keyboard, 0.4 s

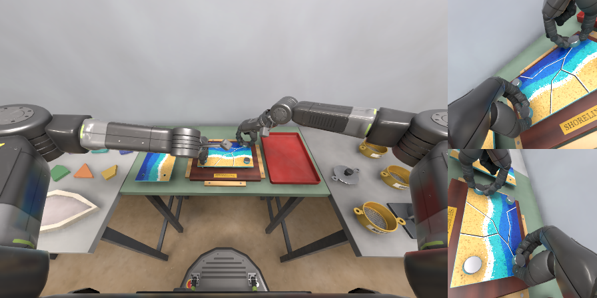R 93 462 442, 0 100 0, -84 0 54, 17, tips 16 31 124, 24 63 125, 6 62 125, -10 42 56, -22 41 51. L -79 461 361, 0 100 0, 0 0 -100, 17, tips 14 -29 124, 23 -61 126, 5 -60 125, -10 -42 57, -22 -41 52. Base. Head 0 46. Camera 528, 0 75 67, 100 0 0

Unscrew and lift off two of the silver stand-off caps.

R> d1 f1 q37 x15 L> s1 q37 x15 thumb 2 -1 0 little 0 -1 -1
